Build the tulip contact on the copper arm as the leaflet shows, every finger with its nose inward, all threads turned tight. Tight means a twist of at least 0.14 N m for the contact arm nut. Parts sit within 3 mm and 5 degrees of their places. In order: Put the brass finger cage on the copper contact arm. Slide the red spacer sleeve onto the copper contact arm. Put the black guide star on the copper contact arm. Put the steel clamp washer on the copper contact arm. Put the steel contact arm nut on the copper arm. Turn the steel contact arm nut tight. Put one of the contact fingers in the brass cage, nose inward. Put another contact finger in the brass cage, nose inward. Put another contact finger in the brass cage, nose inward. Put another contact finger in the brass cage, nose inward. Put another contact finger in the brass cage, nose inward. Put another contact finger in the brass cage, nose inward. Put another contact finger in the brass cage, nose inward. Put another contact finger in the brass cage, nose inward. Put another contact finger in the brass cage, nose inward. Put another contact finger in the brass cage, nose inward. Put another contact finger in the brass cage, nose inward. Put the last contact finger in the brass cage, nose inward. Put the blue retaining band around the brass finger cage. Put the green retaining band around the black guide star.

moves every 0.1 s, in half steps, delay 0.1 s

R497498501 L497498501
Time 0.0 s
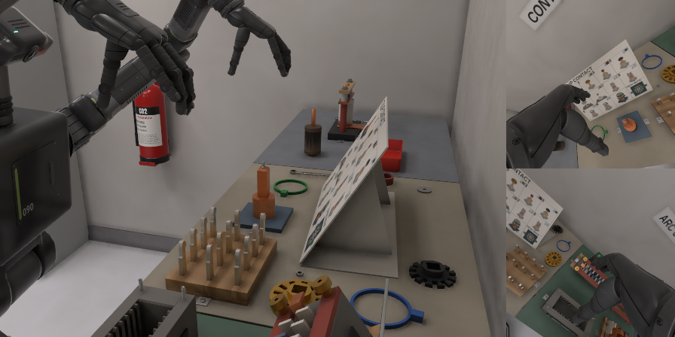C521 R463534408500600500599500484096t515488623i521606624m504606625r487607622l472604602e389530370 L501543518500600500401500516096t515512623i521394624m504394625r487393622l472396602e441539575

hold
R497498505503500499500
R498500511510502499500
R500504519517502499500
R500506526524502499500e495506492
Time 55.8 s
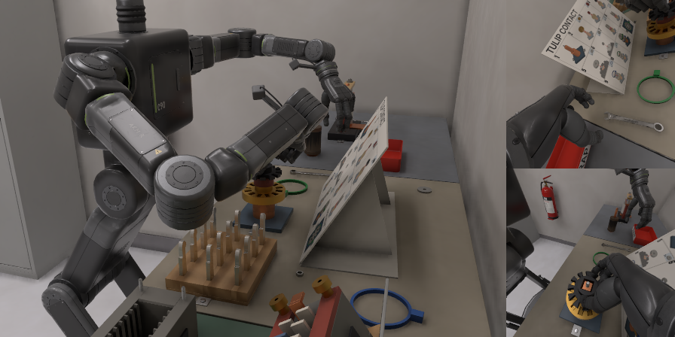C521 R505597512451586515531501595024t515519625i515572625m506545562r490542556l478542551e470577429 L556594588499600500454500589056t515488624i524418626m507418626r490460566l479461559e489542660

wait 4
R498498496
hold
hold
hold
Lt500501500i499499500m500501499
Lt500506501i498493501m499511496
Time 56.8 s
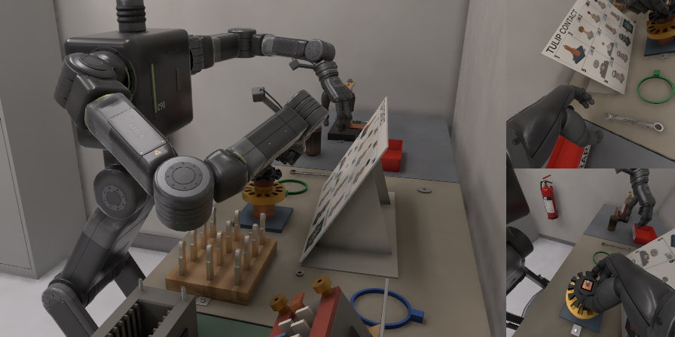C521 R505597512451586515531501595024t515520625i515572626m506545562r490542556l478542551e470577429 L556594588499600500454500589056t515488624i524418626m507418626r490460566l479461559e489542660

Lt500514501i495485501m498530479
Lt500519499i494482499m499535461
Lt501517498i494486497m501523458
Lt500510498m501508476
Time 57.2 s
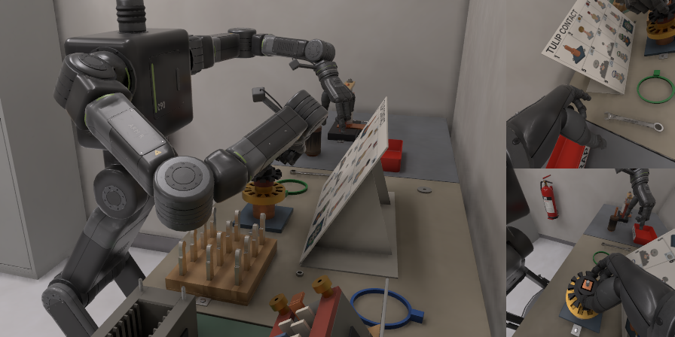C521 R505597512451586515531501595024t515520625i515572626m506545562r490542556l478542551e470577429 L556594588499600500454500589064t515506625i518399626m505453593r490460566l479461559e489542660

Lm501503491
Lm501500495
hold
Lm500499498
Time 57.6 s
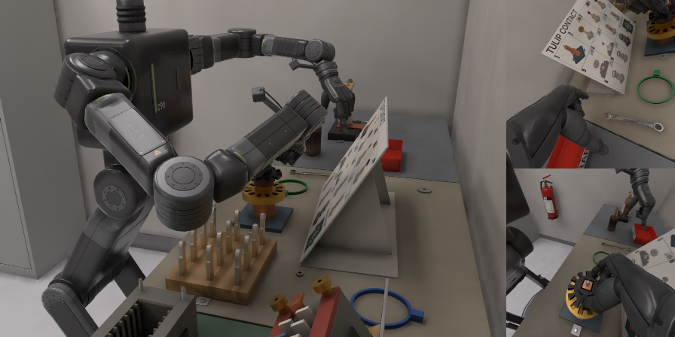C521 R505598512451586515531501595024t515520625i515573626m506545562r490542556l478542551e470577429 L556594588499600500454500589071t515512623i516395624m506457575r490460566l479461559e489542660

hold
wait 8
Rt501508499i501492499 L520502494500484500500t500491501i499504501
Rt500502500i500498500 L548506493500466500500t500486501i499509501
Rt500499500i500501500 L583516494500456500500t500486500i500512501
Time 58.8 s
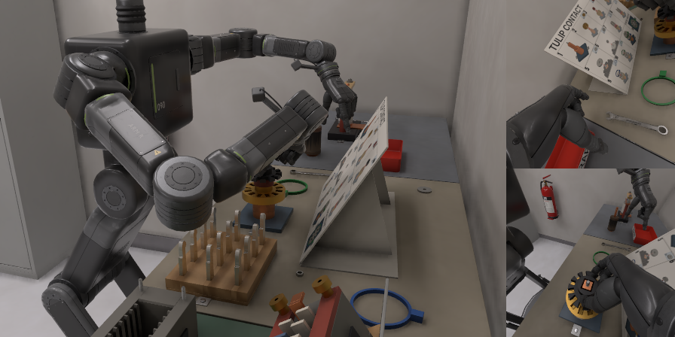C521 R505597512451586515531501595024t514520625i515573626m506545562r490542556l478542551e470577429 L559594587499600500448500585064t515507624i515399625m506456574r490460566l479461559e490542659

R499496497t500499500i500499500 L614522498501448498500t500488494i500508500
R499480497t500499500i500500499 L627526499501446498500t500487486i500504498
R499462494501500498500t500498500i500501500 L629528501501446498500t501489484i500507489e578500439
R500446481498498492500t500494500i500506500m500500501r500500501l500500501 L626528497501450498500t500496491i500510484
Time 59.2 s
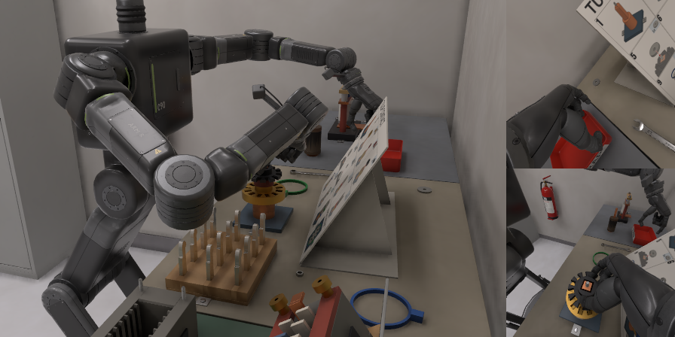C521 R505595512452586515531501595026t514519625i515574625m506545562r490542556l478542551e470577429 L583600587499600500420499560039t515488614i515411625m506456574r490460566l479461559e502543651

R503442459495496485500m500499506r500500503l500498504 L626528489502454497500t500499497i501508489
R513456422494494477500r500499504l501497504 L620536473502464497500t501492497i501505503m500500498r500500499l500500499
R520476389492496468500m500500506r500498506l500499503 L609542454501476498500t500499498i500498501m499500500r500499500l501500500
R524494372491502466500t501500500m500500506r500500504l500500502 L583546425499498497500t500498500i500502497m500501500
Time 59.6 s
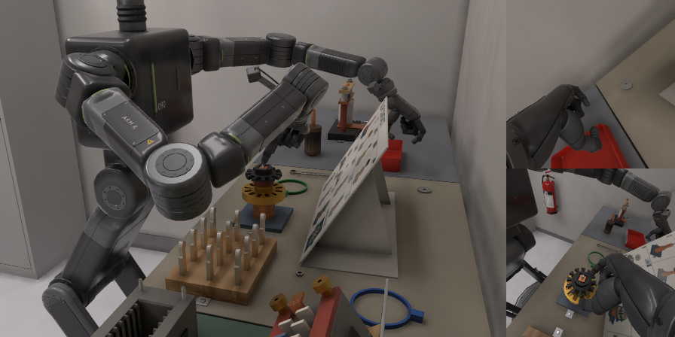C521 R508586500463592511528500596034t514513625i515580626m506544568r490541560l478539554e469570424 L610607583499600500406499535027t516481607i516421616m506456573r490460566l478461559e518545634

R523506369490506465500m500500505r500500504e428480441 L551550400501522496500t500492499i501512492m500500498r500500498l500500498e550538387
R523518377489504466500l501500502e429486448 L520552389502540497500t500502500i500500495m501500500r500501500l500500501
R522526386489502466500r500500502 L501552388502546497500i500497497m500500501r500500501l500500501
R516532413491500473500m500500501r500500502l500500502 L495548413499538497500
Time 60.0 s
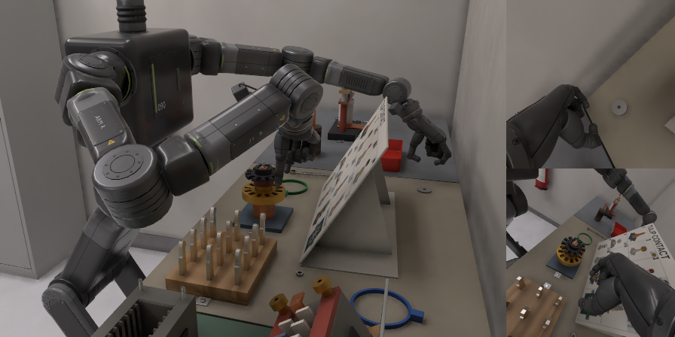C521 R514588473488599504531500595034t515513625i515580626m506544574r490541564l478540557e454566412 L619619562499600500414499551024t516480607i516426609m506457573r490460565l479461559e529553610

R509530446493500481500l500500502 L496536445499524497500i500498499
R504518476495500490500r500499501 L496520476
L497506493500504500500
R498498503
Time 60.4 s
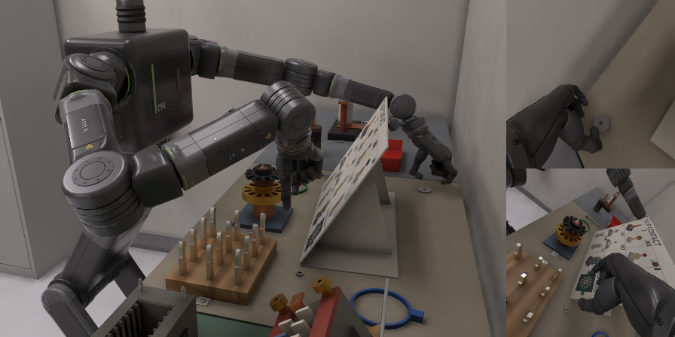C521 R516594462500600500531500595034t515513625i515580626m506544574r490540566l478540559e445567408 L618625551500600500422500563030t516484607i516422608m506457574r490460566l479461560e530560597

R498498503500500500500l501499501
L494500501
L486512503
L478524507498502499500
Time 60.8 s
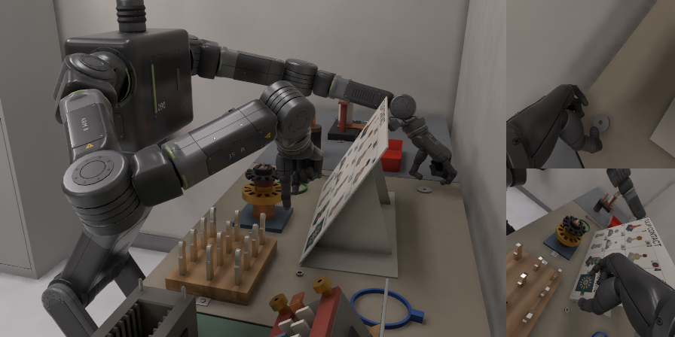C521 R516594462500600500531500595034t515513625i515580626m506544574r490540566l479539560e445567408 L618626552500600500423500564030t516484607i516422608m506457574r490460566l479461560e530560597

L482528510
L490526505
L494524501
L498518499t500498499i500503500
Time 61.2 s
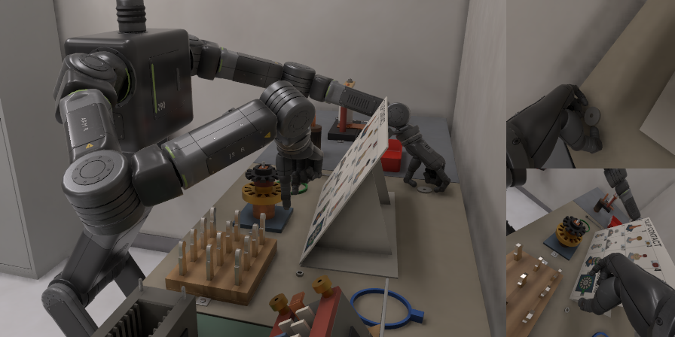C521 R516593462500600500531500595034t515513625i515580626m506544574r490540566l479539560e445567408 L615632553500600500423501564030t516484607i516422608m506457574r490460566l479461560e529563600

L497514501t501492499i501508500
Lt501488500i501512500
Lt501491499i501508498m500500499r500500498l500500499
Lt502484495i503513494m500500497r500500497l500500497
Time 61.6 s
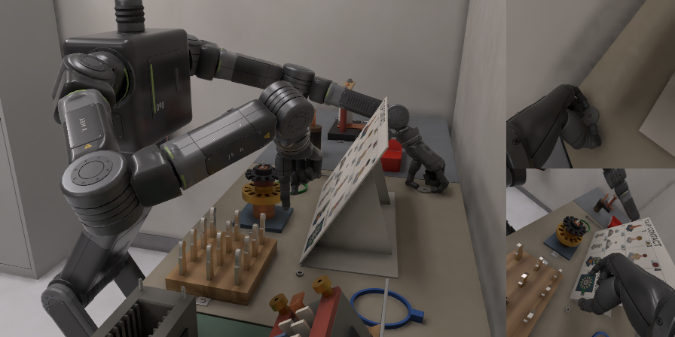C521 R516594462500600500531500595034t515513625i515580626m506544574r490540566l479539560e445567408 L615633553501600499423501564019t516477606i517431607m506457574r490460566l479461560e529564599

Lt503478491i504518490r500500497l501500497
L497508501t502478492m500500497r500500497
L497500501t502476491i502520490m500500497r500500497l501499498
L499492502t503476491i502521490m500500497r500500497l500500498
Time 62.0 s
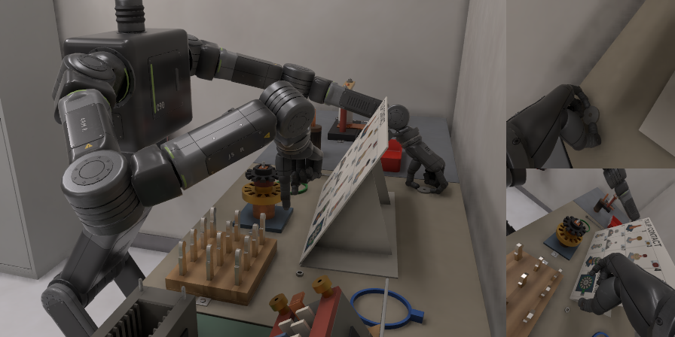C521 R516594462500600500531500595034t515513625i515580626m506544574r490540566l479539560e445567408 L615633553500600500423500564018t516476606i519431606m506457570r490460562l479461556e529564598

L499484502m500500497r500500497l500500498
L498476503t503476489m500500497r500500497l500500498
L501466513
L506458528500496500500t504477489m500500497r500499498l500499498
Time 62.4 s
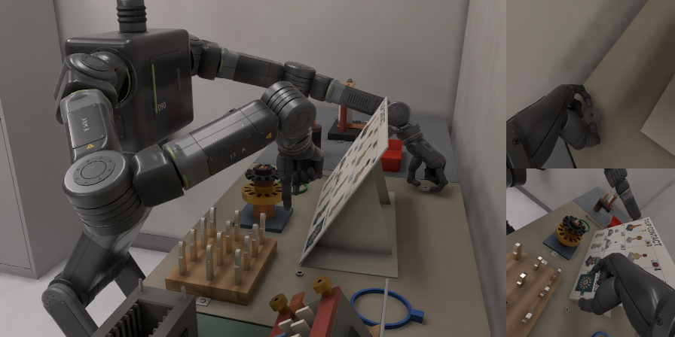C521 R517594462500600500531500595034t515513625i515580626m506544574r490540566l479539560e445567408 L616630553500600500423500564016t516475607i524431608m506457567r490460559l479460554e529563601

L514448555500486500500e501468527
L514444581500480500500e495462547
L480438582500494500500t505478489m500499498r499499499l500499499e478462588
L435436570499512502500e461462618
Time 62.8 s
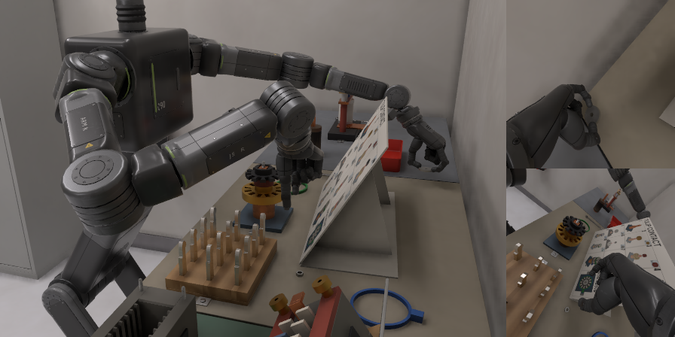C521 R516594462500600500531500595034t515513625i515580626m506544574r490540566l479539560e445567408 L618619566501600500418501557016t516475607i524431608m506457564r490459557l478459552e529557608

L405432555500526500500t505479489i497519489m500499499r500499499e449464622
L391432543500534500500t505480490r500499499e441470609
L387438531499540502500i497519490e438476591
L383440526499544502500i499518490r500499499e435478582
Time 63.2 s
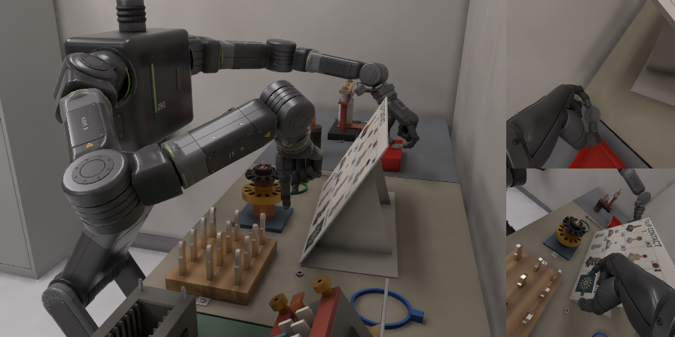C521 R516593463500600500531500595034t515513625i515580626m506544574r490540566l479539560e445567408 L599606577501600500430501572017t518475607i521431608m506455563r490458556l478458551e519549633

L384442513499546502500
L381446503501548503500t501480491i503517492
L379452483501550503500
L378458468499552502500
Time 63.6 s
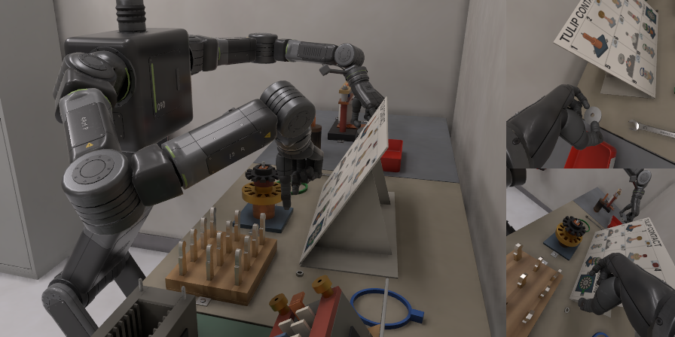C521 R516594463500600500531500595034t515513625i515580626m506544574r490540566l479539560e445567408 L574595580500600500457500590017t521476608i517431608m506455563r490457556l478458551e506545648

L383466449499552502500
L388472434499552502500
L397478420499552502500t499481491e519494486
L402484409501552503500e534496474
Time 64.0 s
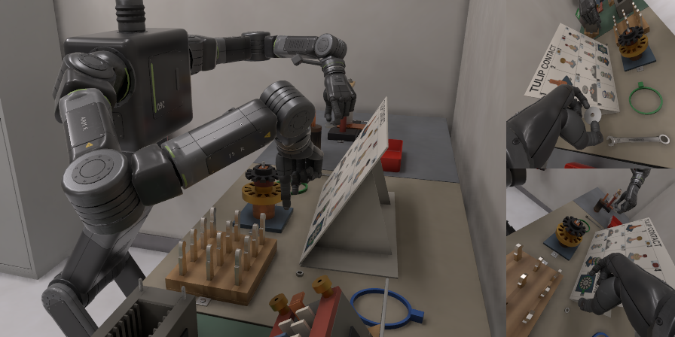C521 R516593463500600500531500595034t515513625i515580626m506544574r490540566l479539560e445567408 L550589570500600499493501600017t521475608i517431608m506455563r490457556l478458551e501544652

L409492402500548500500e548496460
L415498396500546500500
L420498395499546502500
L421498394499546502500
